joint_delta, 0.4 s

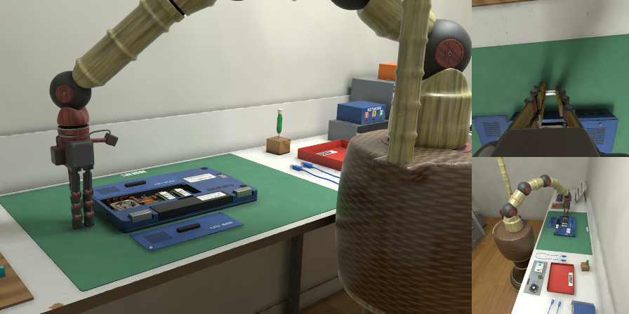R joints -51 53 24 54 0 49 -36, 500 586 21, -1 0 -100, 100 -4 0, 22. Torso joints 266. Base. Camera -498 965 448, 74 -61 -27, -63 -78 2

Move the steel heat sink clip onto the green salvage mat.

R501502499498500501499514 B500500500
